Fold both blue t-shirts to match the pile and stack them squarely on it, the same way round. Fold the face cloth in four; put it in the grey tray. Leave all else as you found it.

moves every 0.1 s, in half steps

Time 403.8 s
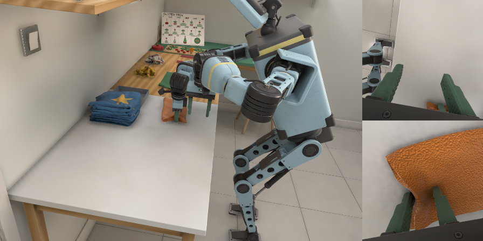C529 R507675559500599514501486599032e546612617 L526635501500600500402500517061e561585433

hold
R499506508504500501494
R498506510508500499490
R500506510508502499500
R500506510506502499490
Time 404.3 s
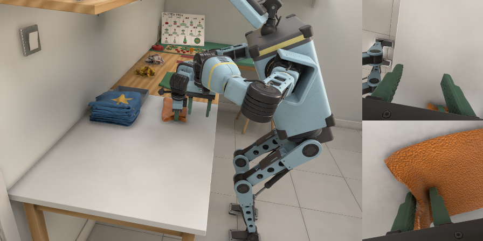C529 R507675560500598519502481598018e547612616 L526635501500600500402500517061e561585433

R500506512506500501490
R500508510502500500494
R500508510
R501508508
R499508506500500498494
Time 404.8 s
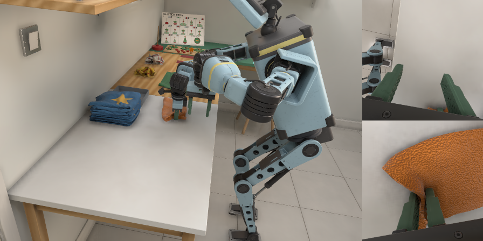C529 R507675562500598521502479598010e546611617 L526635501500600500402500517061e561585433

R499508506500500498494
R501510504500500500495
R501510504500500500495
R502510502500500500495
hold
R501502504496500499500
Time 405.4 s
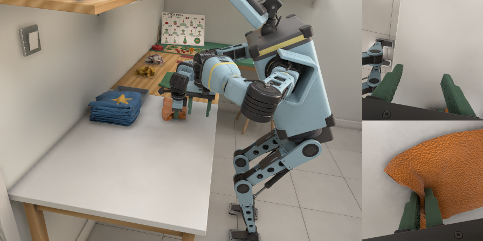C529 R507674562500598521502479598009e546611617 L526635501500600500402500517061e561585433

R501488508488498498500e495494536
R500476510482500499500e492490549
R501468508480500499500
R501466508482500499500
R501466508482500501500
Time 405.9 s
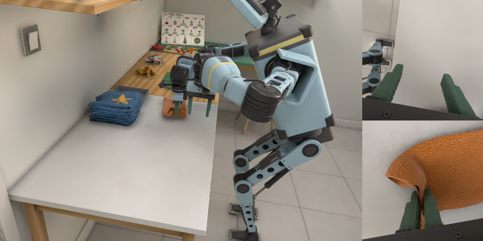C529 R507668564500600507502493600007e545610628 L526635501500600500402500518061e561585433

R501474506486500500500
R502486502492500499500
hold
hold
hold
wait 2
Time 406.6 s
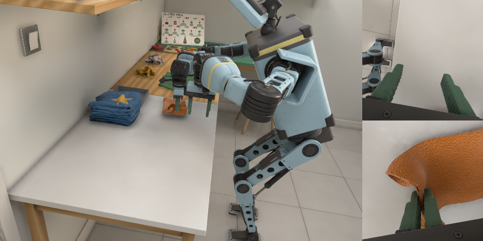C529 R507664565500600500502500600007e545609632 L526635501500600500402500517061e561585433

R500502500
hold
hold
hold
R500486512492500501500
R500474524484500502500
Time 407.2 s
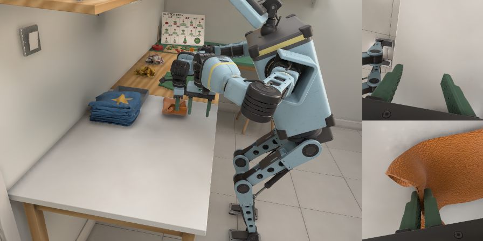C529 R507664566500600498502502600007e545610634 L526635501500600500402500517061e561585433

R499468530480500501500
R500468528480500499500
R502476529482500499500
R501486531482498501500
R501490533480500501500
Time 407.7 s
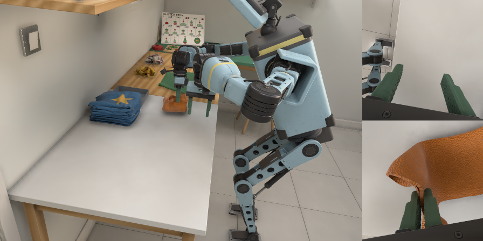C529 R507657574499598481502519598007e549611650 L526635501500600500402500517061e561585433

R501490533480500499500
R501490533480500499500e520506552
R499490532482500499500e523506550
R499496532482500501500
R501504531480500501500
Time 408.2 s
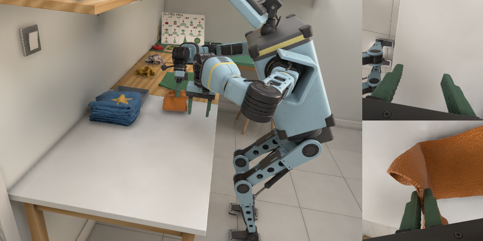C529 R507654583499593464502536593007e555614663 L526635501500600500402500517061e561585433

R501508531480500499500
R502506529482500499500
R500506528482500501500
R499508530480500501500
R501516535478500501500
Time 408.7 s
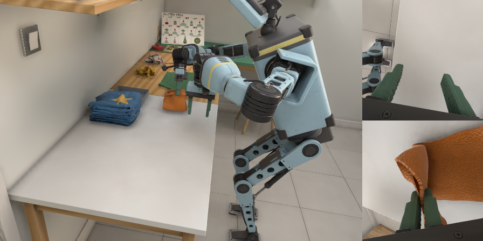C529 R508656591499585448502552585007e563620673 L526635501500600500402500517061e561585433

R501522535476500500500
R499524534474500500500
R499522532474500500500
R500520526476498500500
R501518518480498499500
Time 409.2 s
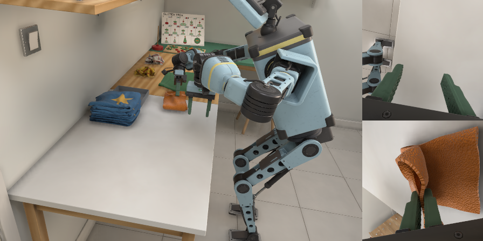C529 R508662600499572430501570572007e573628680 L526635501500600500402500517061e561585433

R500518512484500500500
R500516514486500500500
R500510510490500500500
hold
hold
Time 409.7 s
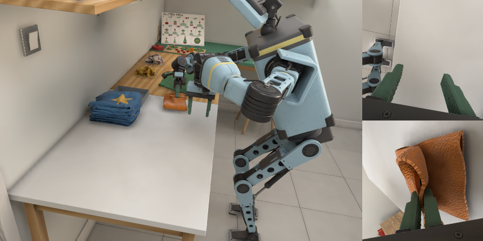C529 R508666603499564423501577564007e577632680 L526635501500600500402500517061e561585433

hold
hold
hold
R500504502498500500500
R500510502496500499500
R499514504494500501500
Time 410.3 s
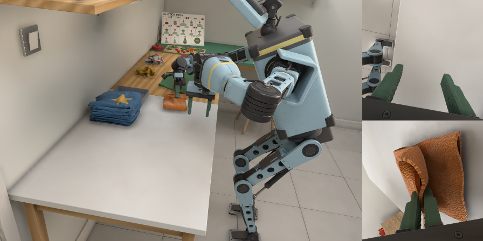C529 R508667603499564423501577564007e577632680 L526635501500600500402500517061e561585433

R499512504494500501503
R500504502
R500498498500500500508
R501496496500500500500
R500496498
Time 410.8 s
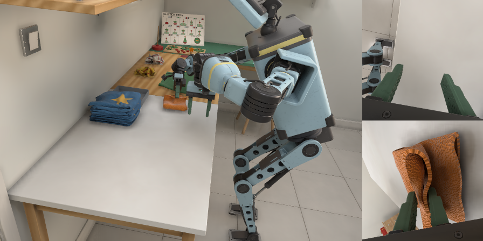C529 R508667603499562421501579562019e578633680 L526635501500600500402500517061e561585433

R500498510504500501500
R501500522508500499500
R500502528508500499500e500482514
R500502526508500499500
R500502528510500500500
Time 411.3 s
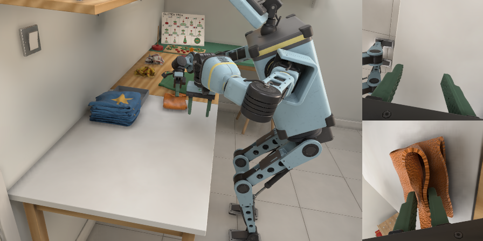C529 R508668609499567426501574567019e578630683 L526635501500600500402500517061e561585433

R502504529510500500500
R500502528510500500500
R500502526512500500500
R500500526514500500500
R502500527512500500500
